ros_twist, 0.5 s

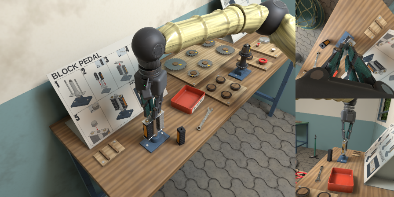R 728 -180 162, 0 0 -100, 100 -6 0, 15. Camera 525 294 667, 31 -68 -66, -93 -37 -6

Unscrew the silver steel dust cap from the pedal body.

twist: {linear: {x: 0.000, y: -0.002, z: 0.001}, angular: {x: 0.00, y: 0.01, z: -1.74}}
gripper: {position: 0.029}
